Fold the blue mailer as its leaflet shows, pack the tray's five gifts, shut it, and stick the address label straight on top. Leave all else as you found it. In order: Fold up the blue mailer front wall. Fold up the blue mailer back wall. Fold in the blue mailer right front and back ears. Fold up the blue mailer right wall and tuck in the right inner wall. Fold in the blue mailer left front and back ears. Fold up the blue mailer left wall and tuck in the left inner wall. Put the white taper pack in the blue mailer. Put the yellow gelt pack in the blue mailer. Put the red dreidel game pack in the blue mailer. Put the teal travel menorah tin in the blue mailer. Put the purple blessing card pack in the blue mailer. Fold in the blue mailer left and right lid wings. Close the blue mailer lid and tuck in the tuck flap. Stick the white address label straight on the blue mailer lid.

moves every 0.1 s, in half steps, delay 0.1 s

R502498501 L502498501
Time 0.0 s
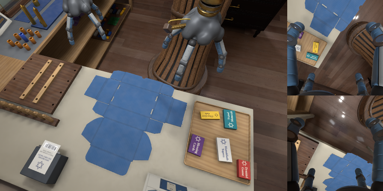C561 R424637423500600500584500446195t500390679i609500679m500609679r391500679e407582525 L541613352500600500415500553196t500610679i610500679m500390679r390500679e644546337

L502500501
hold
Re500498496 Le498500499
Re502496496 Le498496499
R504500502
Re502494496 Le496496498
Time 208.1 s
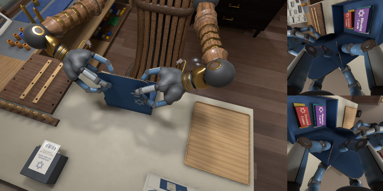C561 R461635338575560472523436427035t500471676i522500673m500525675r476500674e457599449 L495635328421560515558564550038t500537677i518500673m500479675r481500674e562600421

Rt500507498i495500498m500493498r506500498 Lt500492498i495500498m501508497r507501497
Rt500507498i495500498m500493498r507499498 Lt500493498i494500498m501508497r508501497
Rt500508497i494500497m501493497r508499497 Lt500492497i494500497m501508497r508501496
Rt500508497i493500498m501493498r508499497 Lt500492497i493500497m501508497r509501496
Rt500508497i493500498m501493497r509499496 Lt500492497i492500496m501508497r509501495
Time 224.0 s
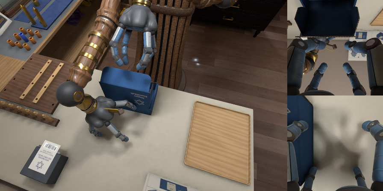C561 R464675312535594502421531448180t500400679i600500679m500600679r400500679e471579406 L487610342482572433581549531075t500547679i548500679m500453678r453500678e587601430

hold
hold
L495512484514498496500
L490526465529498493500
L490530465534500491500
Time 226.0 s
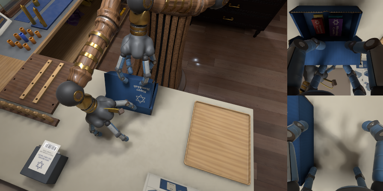C561 R464674312535594502421531448180t500400679i600500679m500600679r400500679e471580406 L489639349491592461585528546076t500548679i547499679m500452679r452499678e577601430

L508528536470500509500i502501500
L507530533470500509500
L507534533470502509500
L506534531471502507500
L502522522481502506500r501501499
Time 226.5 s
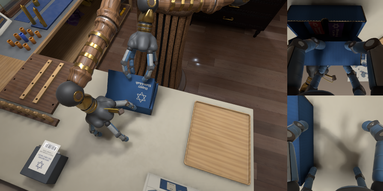C561 R464674312535594502421531448180t500400679i600500679m500600679r400500679e471579406 L492646356485577438582545536076t500547679i549500679m500452679r452500679e600598430

hold
Lm501501499r501501499
L499500502
L501502503
L501512507i500498500
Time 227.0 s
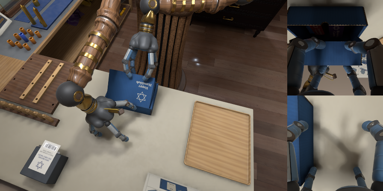C561 R464674312535594502421531448180t500400679i600500679m500600679r400500679e471579406 L492648358483573434581548532076t500547679i548501679m500452679r452500679e604597429

L501522510503498499500t500499500i499499500
L501524507508498498500m500501500r502500500
L497522501510500499500i498499500
L498520499508500498500i498498500m501502501
L498518499505500498500r502501500
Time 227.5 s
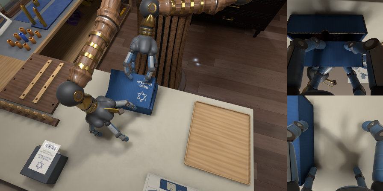C561 R464674312535594502421531448180t500400679i600500679m500600679r400500679e471579406 L492654359484577438582545535075t500546679i548501679m499452678r452499679e604597430

L499516502503500499500t500501500e495502493
L499516502504500497500i497497500
L499516502511500497500
L499514502515498497500i496497499
L499512502521498495500m501501499
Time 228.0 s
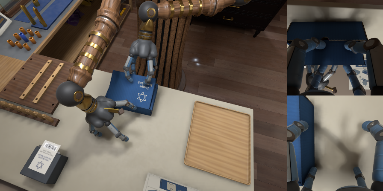C561 R464674312535594502421531448180t500400679i600500679m500600679r400500679e471579406 L492658359486581444583541538075t500547679i548501680m500453679r453500679e602598429

L498510504527500492500i497497499m501500499r500501500
L496508511532500492500i500500499
L493508521533500493500t500502500i503501500m501498500r498501500
L493510526530500491500t500505500i507502501m501494500r495501500
L494514528524500493500t500502500i504501501m500497500r498501500
